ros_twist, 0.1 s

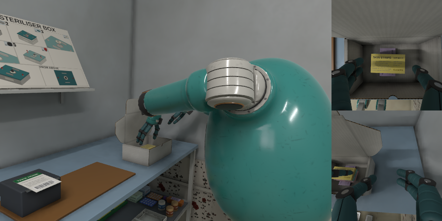R 514 -334 163, 64 11 -76, 17 -99 0, 44, tips 0 -31 145, 12 30 147, -12 30 147. L 530 -126 97, 31 4 -95, 2 -100 -4, 109, tips 0 66 145, 12 -59 147, -12 -62 146. Base. Camera -129 742 398, 54 -83 -14, -84 -55 5

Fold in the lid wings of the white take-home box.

right_twist: {linear: {x: 0.000, y: 0.000, z: 0.000}, angular: {x: 0.00, y: 0.00, z: 0.00}}
right_gripper: {position: 0.044}
right_thumb: {thumb_x: 0.000, thumb_y: 0.000, thumb_z: 0.000}
right_index: {index_x: 0.000, index_y: 0.000, index_z: 0.000}
right_middle: {middle_x: 0.000, middle_y: 0.000, middle_z: 0.000}
left_twist: {linear: {x: -0.032, y: 0.009, z: 0.116}, angular: {x: 0.00, y: 0.00, z: 0.00}}
left_gripper: {position: 0.112}
left_thumb: {thumb_x: 0.000, thumb_y: 0.000, thumb_z: 0.000}
left_index: {index_x: 0.000, index_y: 0.000, index_z: 0.000}
left_middle: {middle_x: 0.000, middle_y: 0.000, middle_z: 0.000}
cmd_vel: {linear: {x: 0.000, y: 0.000}, angular: {z: 0.00}}
